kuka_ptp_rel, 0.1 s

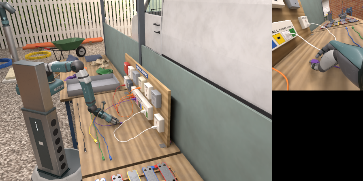R joints 91 73 99 -56 69, 90 -631 24, 55 -63 -55, -75 -66 0, 14, tips 15 26 124, 16 67 125, 6 44 74. Torso joints 707. Base. Camera -1245 -1406 964, 83 38 -40, 40 -92 -4

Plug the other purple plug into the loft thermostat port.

PTP_REL {A1 -0.06, A2 0.82, A3 -0.83, A4 0.00, A5 0.06}
